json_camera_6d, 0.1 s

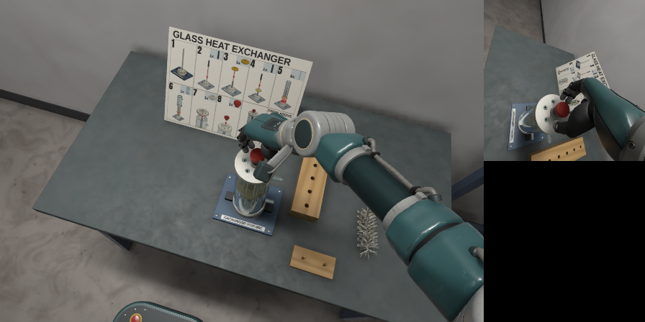R 34 -12 684, -4 47 88, -65 -68 33, 44, tips 15 17 125, 24 76 125, 6 76 126, -10 40 66, -21 39 59. Base. Camera 918, 4 -46 -89
{"arm": {"position": [0.034, -0.012, 0.684], "rotation": [-0.759, 0.562, -0.329, -0.650, -0.683, 0.332], "gripper": 0.044, "thumb": [0.015, 0.017, 0.125], "index": [0.024, 0.076, 0.125], "middle": [0.006, 0.076, 0.126], "ring": [-0.010, 0.040, 0.066], "little": [-0.021, 0.039, 0.059]}, "base": [0.000, 0.000, 0.000]}

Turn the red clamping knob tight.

{"arm": {"position": [0.034, -0.011, 0.685], "rotation": [-0.515, 0.751, -0.414, -0.857, -0.472, 0.208], "gripper": 0.044, "thumb": [0.015, 0.017, 0.125], "index": [0.024, 0.076, 0.125], "middle": [0.006, 0.076, 0.126], "ring": [-0.010, 0.040, 0.065], "little": [-0.021, 0.039, 0.059]}, "base": [0.000, 0.000, 0.000]}
